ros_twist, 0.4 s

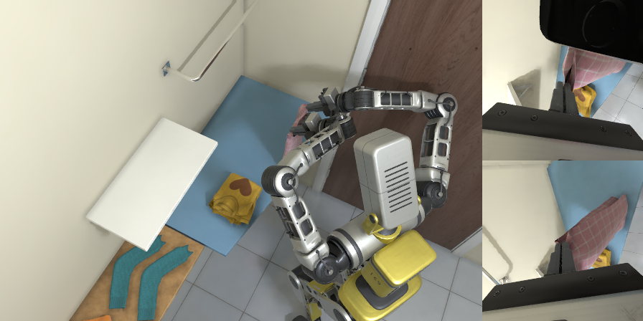R 512 -80 333, 65 41 -64, -59 -26 -77, 2. L 467 23 324, 68 36 -64, -59 -26 -77, 2. Base. Camera -145 624 1554, 43 -27 -86, -53 -85 0

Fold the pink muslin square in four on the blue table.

right_twist: {linear: {x: 0.014, y: 0.008, z: -0.036}, angular: {x: 0.00, y: 0.00, z: 0.00}}
right_gripper: {position: 0.000}
left_twist: {linear: {x: 0.014, y: 0.007, z: -0.036}, angular: {x: 0.00, y: 0.00, z: 0.00}}
left_gripper: {position: 0.000}
cmd_vel: {linear: {x: 0.000, y: 0.000}, angular: {z: 0.000}}
